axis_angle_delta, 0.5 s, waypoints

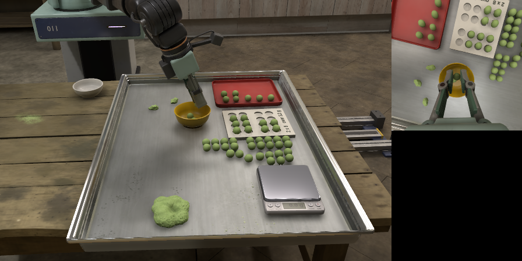R 554 375 69, -10 34 -93, 96 28 0, 16. Camera 1375 340 494, -85 3 -53, 4 100 -2

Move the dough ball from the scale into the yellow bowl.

position: -0.2 -0.2 -2.5; gripper: 1.4
